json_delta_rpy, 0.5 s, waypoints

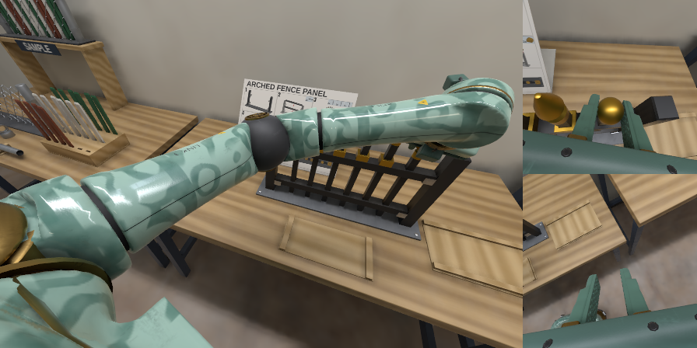R 406 -463 395, 50 0 -86, 0 -100 0, 28. L 704 -33 270, 72 0 -69, 0 -100 0, 29. Base. Head 35 44. Camera 177 48 551, 59 42 -69, 58 -82 0

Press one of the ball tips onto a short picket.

{"right": {"position": {"x": 2.2, "y": -0.3, "z": -0.8}, "rotation": {"roll": 0.0, "pitch": 0.1, "yaw": 0.0}}, "left": {"position": {"x": 2.3, "y": 0.9, "z": -2.5}, "rotation": {"roll": 0.1, "pitch": 1.0, "yaw": 0.0}, "grip": 0.00}}
